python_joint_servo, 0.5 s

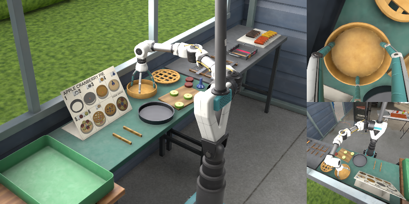R joints 98 31 -102 43 -81 84 11, 742 -269 27, 0 0 -100, -100 -1 0, 166, tips 0 -91 201, 77 44 202, -77 43 202. Torso joints 277. Base. Camera -766 1474 1355, 53 -66 -53, -78 -63 0
arm.servo_j([1.713, 0.537, -1.778, 0.758, -1.417, 1.464, 0.198])
arm.gripper.move(0.166)
arm.move_thumb(0.000, -0.091, 0.201)
arm.move_index(0.077, 0.044, 0.202)
arm.move_middle(-0.077, 0.043, 0.202)
torso.move(0.277)
base.move(0.000, 0.000, 0.000)

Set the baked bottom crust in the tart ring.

arm.servo_j([1.814, 0.671, -1.764, 1.175, -1.434, 1.516, 0.478])
arm.gripper.move(0.175)
arm.move_thumb(0.000, -0.115, 0.191)
arm.move_index(0.103, 0.061, 0.188)
arm.move_middle(-0.104, 0.062, 0.187)
